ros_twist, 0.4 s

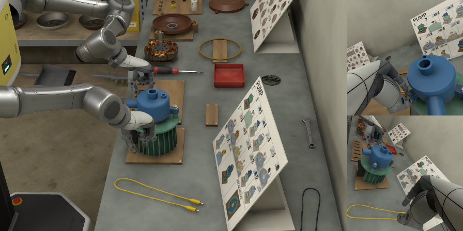R 582 -328 225, 0 0 -100, 71 70 0, 9, tips 16 32 134, 17 69 136, 7 47 81, -11 44 71. L 556 15 174, 6 -11 -99, -91 -42 -1, 5, tips 16 -36 134, 17 -66 135, 7 -47 80, -11 -44 71. Base. Camera 798 -1569 1246, -7 80 -59, 100 6 -4

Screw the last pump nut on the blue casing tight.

right_twist: {linear: {x: 0.000, y: 0.000, z: 0.000}, angular: {x: 0.00, y: 0.00, z: 0.00}}
right_gripper: {position: 0.009}
right_thumb: {thumb_x: 0.000, thumb_y: 0.000, thumb_z: 0.000}
right_index: {index_x: 0.000, index_y: 0.000, index_z: 0.000}
right_middle: {middle_x: 0.000, middle_y: 0.000, middle_z: 0.000}
right_ring: {ring_x: 0.000, ring_y: 0.000, ring_z: 0.000}
left_twist: {linear: {x: 0.000, y: -0.001, z: -0.001}, angular: {x: 0.00, y: 0.00, z: -0.02}}
left_gripper: {position: 0.000}
left_thumb: {thumb_x: 0.009, thumb_y: -0.077, thumb_z: -0.033}
left_index: {index_x: 0.013, index_y: 0.071, index_z: -0.033}
left_middle: {middle_x: 0.000, middle_y: 0.000, middle_z: -0.009}
left_ring: {ring_x: 0.000, ring_y: 0.000, ring_z: -0.005}
cmd_vel: {linear: {x: 0.000, y: 0.000}, angular: {z: 0.000}}
